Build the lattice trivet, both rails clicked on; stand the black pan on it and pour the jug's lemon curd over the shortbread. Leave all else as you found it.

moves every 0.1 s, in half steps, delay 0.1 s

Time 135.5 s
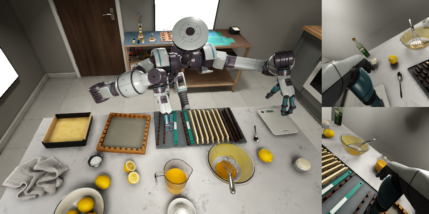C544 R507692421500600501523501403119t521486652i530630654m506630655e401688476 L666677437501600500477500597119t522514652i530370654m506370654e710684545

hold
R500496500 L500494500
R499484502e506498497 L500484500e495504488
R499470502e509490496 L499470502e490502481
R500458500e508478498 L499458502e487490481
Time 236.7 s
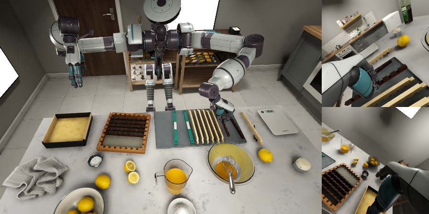C544 R394639450500600500510500401119t521486652i530630654m506630655e330646550 L594710437505600500400505498006t522455653i530429654m506429654e642627515

L390500480500534500500e450490449
Re501504498 L392502481500534500500e448492450
L392498481500534500500e448488455
Re500508496 L393504481502534501500e446496454
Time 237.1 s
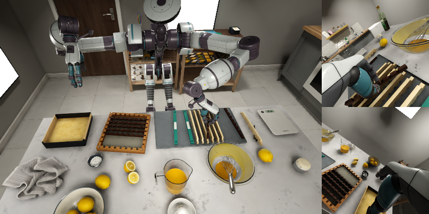C544 R394638450500600500510500401119t521486652i530630654m506630655e330645551 L571710433506600500403506523006t522455653i530429654m506429654e631625504

L391496478500534500500e440490455
L393498479500534500500e439490457
L392506483502536501500e437498458
L392500481500536500500e441498462
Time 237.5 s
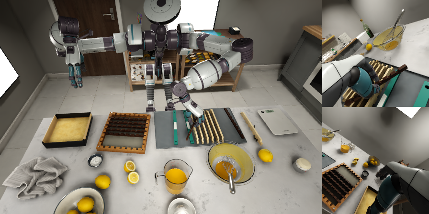C544 R394639450500600500510500401119t521486652i530630654m506630655e330647550 L547710428507600499412506547006t522455653i530429654m506429654e618623494

L392500481500534500500e438500463
L392502481500534500500e434496466
L392500481500534500500e435496468
L392502481500534500500e436498471
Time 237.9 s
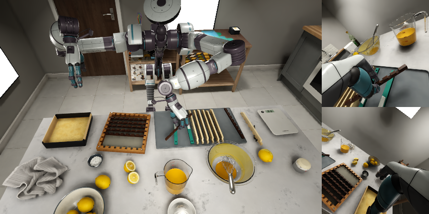C544 R394638450500600500510500401119t521486652i530630654m506630655e330646550 L527710425507600498425507566006t522455653i530429654m506429654e604622486

L393498479499534502500e439498475
L393502481499534502500e436504475
L393500479499534502500e437502478
L393498479500534500500e436502480
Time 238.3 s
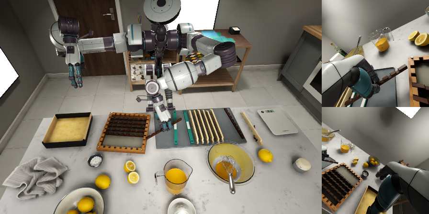C544 R394639450500600500510500401119t521486652i530630654m506630655e330647550 L501710420507600497447506584006t522455653i530429654m506429654e589623480

L393498479498534499500e435504482
L392502481497534501500e434506483
L392502481499536502500e439508486
L393500479499536502500e436512487
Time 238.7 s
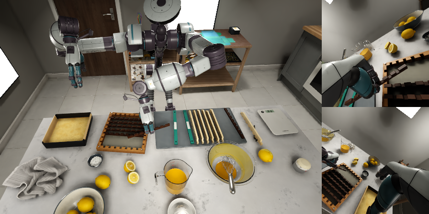C544 R394638450500600500510500401119t521486652i530630654m506630655e330646550 L477710416507600495470507595006t522455653i530429654m506429654e574623476

L393502479499534502500e435512489
L394500480497534501500e433516492
L403502480497532501500e438516493
L418514484499526502500e451528493
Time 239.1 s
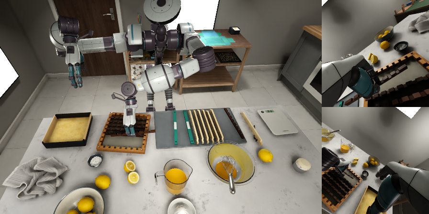C544 R394638450500600500510500401119t521486652i530630654m506630655e330647550 L454710412507600493495507600006t522455653i530429654m506429654e559625473

L436520487499520502500e470548492
L460520489499514502500e489564491
L482514492e503552495
L497510498499502502500
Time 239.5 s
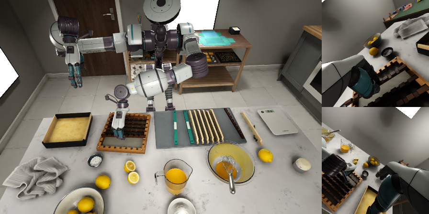C544 R394638450500600500510500401119t521486652i530630654m506630655e330647550 L442713410506600493508507599006t522455653i530429654m506429654e551634472

L500502500
hold
hold
L502502501499500502500
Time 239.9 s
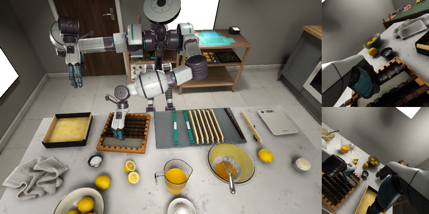C544 R394638450500600500510500401119t521486652i530630654m506630655e330647550 L441714410505600492509507599006t522455653i530429654m506429654e551637471

L503500504
L503502504
L501504503
L500510500
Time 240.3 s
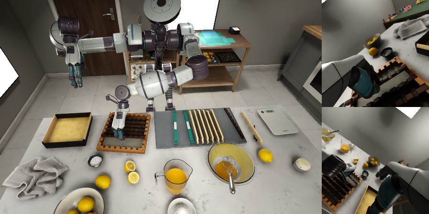C544 R394638450500600500510500401119t521486652i530630654m506630655e330647550 L442714410505600492508508599006t522455653i530429654m506429654e552638471

L498512499
L496512500
L495508502e497524498
L497510501501502503500e508534498
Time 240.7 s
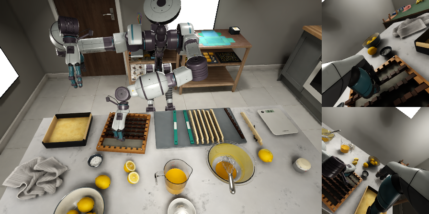C544 R394638450500600500510500401119t521486652i530630654m506630655e330647550 L441716410505600492509508599006t522455653i530429654m506429654e551639471

L503514499500502504500e513536498
L503516499500500504500
L503516499500500504500
L502512501
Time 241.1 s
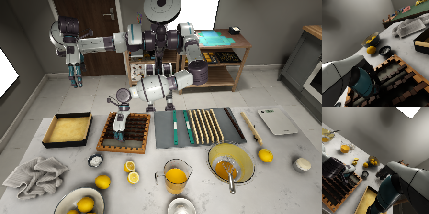C544 R394638450500600500510500401119t521486652i530630654m506630655e330647550 L441719410502600492509508599006t522455653i530429654m506429654e553646471

hold
L500500500
hold
Lt501493498i499505498
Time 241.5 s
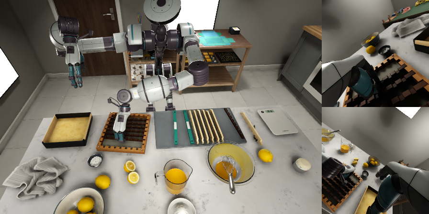C544 R394638450500600500510500401119t521486652i530630654m506630655e330647550 L441720410501600492509508599006t522455653i530429654m506429654e554647471

Lt500498499i500502499m500501499
Lt500501500i500499500m500499500
hold
Lt500501500i500499500m500499500
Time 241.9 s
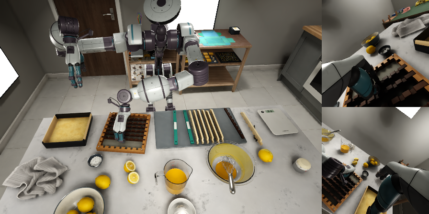C544 R394638450500600500510500401119t521486652i530630654m506630655e330647550 L441720410501600492509508599008t522456653i530428654m506428654e554647471

Li500499500m500499500
Lt500502500i500498500m500498500
hold
L500498500t500503500i500499500
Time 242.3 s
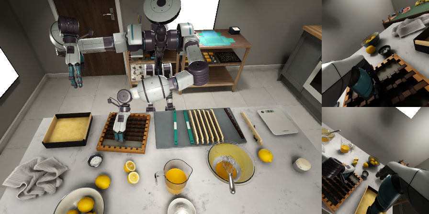C544 R394638450500600500510500401119t521486652i530630654m506630655e330647550 L441720410501600492509508599010t522456652i530426654m506426655e554647471

L500488500
L500474500
L500454500m500499500
L500440500e502466501
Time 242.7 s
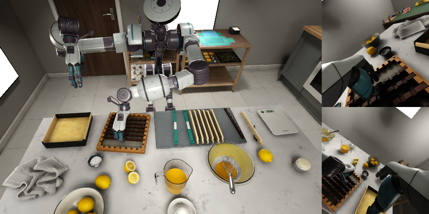C544 R394638450500600500510500401119t521486652i530630654m506630655e330647550 L441717410501600492509508599013t521459652i530426654m506426655e554646471

L500446500t500500501i500499501e503466502
L499464502
L500484500
hold
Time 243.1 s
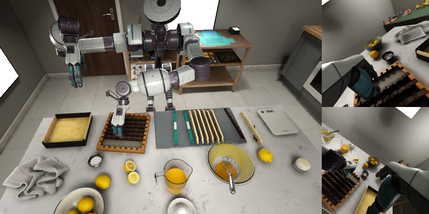C544 R394638450500600500510500401119t521486652i530630654m506630655e330646550 L441707410501600492509508599014t521459653i530425655m506425655e555640471

hold
L500500500
Lt500501500i499499500
Lt500506501i499492501m500503497
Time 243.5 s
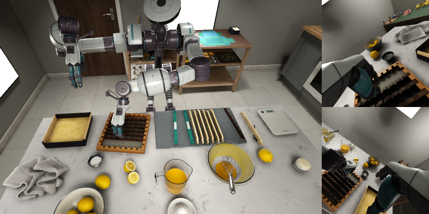C544 R394638450500600500510500401119t521486652i530630654m506630655e330646550 L441707410501600492509508599014t521459653i530425655m506425655e555640471

Lt499522503i497474503m501516482
Lt500536502i494458501m501521461
Lt500545497i493458496m501513451
Lt501533495i495473494m501503462
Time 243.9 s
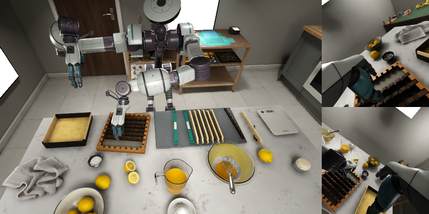C544 R394638450500600500510500401119t521486652i530630654m506630655e330646550 L441707410501600492509508599050t521488656i525389658m507445623e555640471

Lt501519496m501498483
Lm501500492
hold
hold
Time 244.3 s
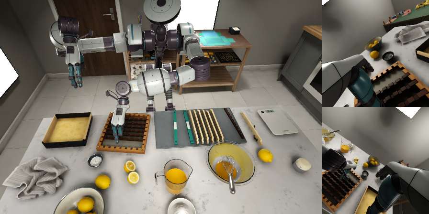C544 R394638450500600500510500401119t521486652i530630654m506630655e330646550 L441707410501600492509508599084t522514652i522374654m508445594e555640471

hold
hold
hold
L510500503500496500500t499493502i499502501
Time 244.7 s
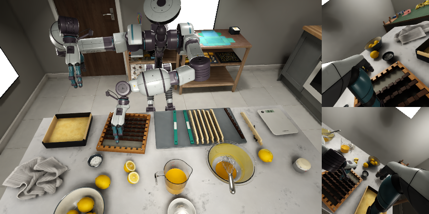C544 R394638450500600500510500401119t521486652i530630654m506630655e330646550 L441707410501600492509508599084t522514652i522374654m509445593e555640471

L522500506500492500500t499489502i499505501
L545500509500488500500t500487501i500508500
L566500514498482499500t500488500i500509500e548494504
L588502519498476499500t500490500i500510500e561488506
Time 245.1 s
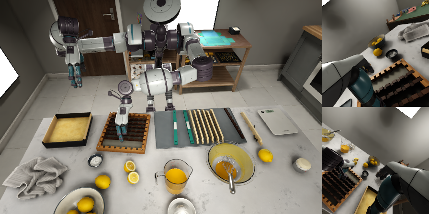C544 R394639450500600500510500401119t521486652i530630654m506630655e330646550 L448707411502600492502508600067t522501654i522382655m509445593e559640471

L601502525498472499500t500490500i500510500e570490510
L608502524498470499500t500491499i500510499e569492511
L608500524498468499500t500490494i500510493e570492514
L610502525498468499500t501489486i501510487e565494516
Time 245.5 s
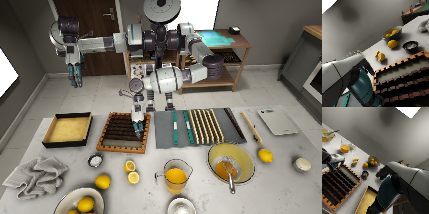C544 R394638450500600500510500401119t521486652i530630654m506630655e330647550 L469707416503599490482511598048t521489653i522395654m509445593e573638473

L610502525497468496500t503490483i503509484e564494517
L610500525497468496500t502493486i503509488e563496519
L608502524499468497500t501493493i502509494e566502521
L608500524499468497500t500492497i501509498e562496524
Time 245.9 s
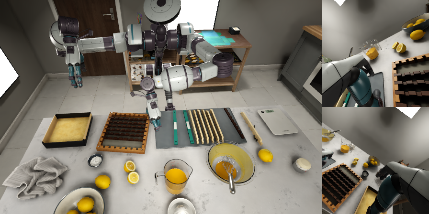C544 R394639450500600500510500401119t521486652i530630654m506630655e330646550 L493707421506599488460513591028t524476635i525409636m509445593e588637477

L610502525499468497500t500490499e563496526
L610500525499468497500t500494500i501505500e562500528
L610506525500468496500t500499500i500504500e560500529
L608502524500470496500t500501500i500503500e553462532
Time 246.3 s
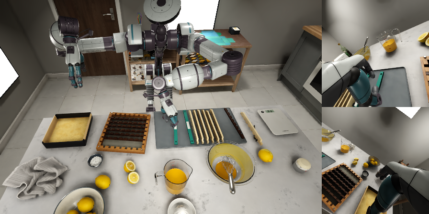C544 R394639450500600500510500401119t521486652i530630654m506630655e330646550 L516707427509599488440515579015t524466633i526418635m509445593e603638483

L608502524500468496500t500499500e543428533
Re500504496 L608500524500468496500t500497500e539426536
L608498524499468497500t500499499i500502499e545446539
Re500498500 L610500525499468497500t500499500i500501500e548470541
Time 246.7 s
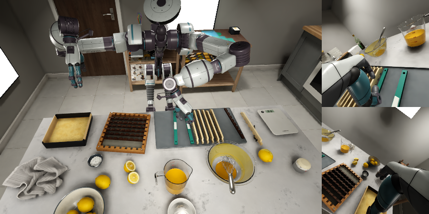C544 R394639450500600500510500401119t521486652i530630654m506630655e330646550 L539708432513599489424517563013t524465633i526420635m509445593e614627490

L611502523500468496500e549486539
L610506525500468496500t500497499i500502499m500501498e540476539
L607498521500468496500t500501500i500499500m500501500e541472541
L606498523500468496500t500499500e546486544
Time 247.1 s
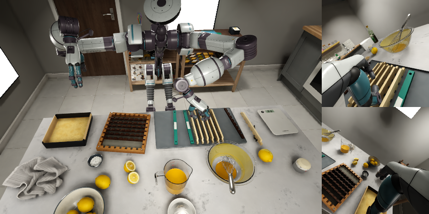C544 R394638450500600500510500401119t521486652i530630654m506630655e330646550 L563708437517598491412519544010t524464633i526421635m509446592e625621499

L608500524500468496500m500500501e551506544
L609502522500468496500e553508548
L610500520499468497500e547508547
L608504524500470496500e548510550
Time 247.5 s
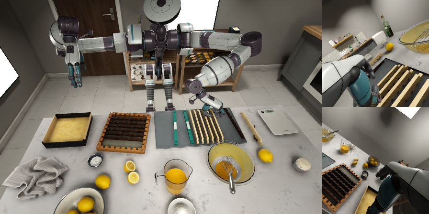C544 R394639450500600500510500401119t521486652i530630654m506630655e330646550 L586708442520598496405521522010t524464633i526420635m509446593e636621509

L607498521498470495500e545506550
L606504523500470496500e539516545
L605504522500470496500e536516543
L594522521500472496500e529518535
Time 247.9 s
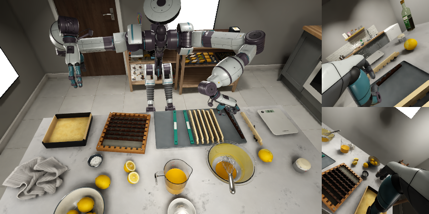C544 R394638450500600500510500401119t521486652i530630654m506630655e330646551 L609708447523597500403523501010t524464633i526420635m509446593e646623520

L580538517500476496500e521526523
L556548511499484497500e512524511
L536554506501490498500
L517542503
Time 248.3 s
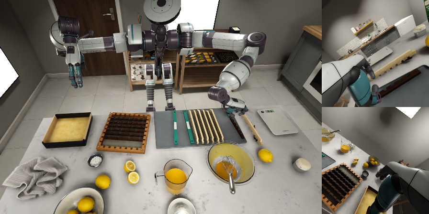C544 R394638450500600500510500401119t521486652i530630654m506630655e330646550 L625717450524597504404525486010t524464633i526420635m509446593e651628526

L503528502
L498512499498500499500
hold
hold
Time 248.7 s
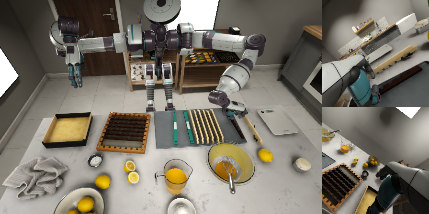C544 R394638450500600500510500401119t521486652i530630654m506630655e330646550 L626722451525597504405525484010t524464633i526420635m509446593e651631525

hold
L500504500
L499508497
L499510497
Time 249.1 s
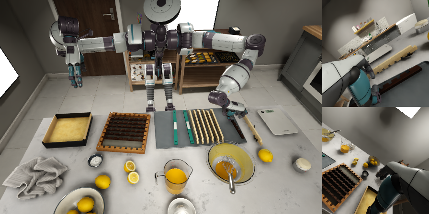C544 R394638450500600500510500401119t521486652i530630654m506630655e330646550 L626723450525597504405525484010t524464633i526420635m509446593e651631525

L498508499
L494506499
L488502498
L483500497
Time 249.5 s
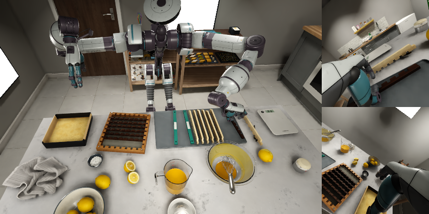C544 R394638450500600500510500401119t521486652i530630654m506630655e330646550 L625724450525597504405525484010t524463633i526420635m509446593e650632524

L480500495
L478502494
L478502494e485494482
L479500497
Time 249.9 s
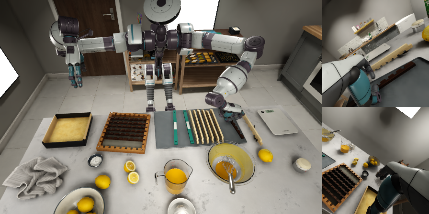C544 R394638450500600500510500401119t521486652i530630654m506630655e330646550 L621724449525597504405525484010t524463633i526420635m509446593e648633522

L480498495
L481500496
L486498497
L491496495501498503500
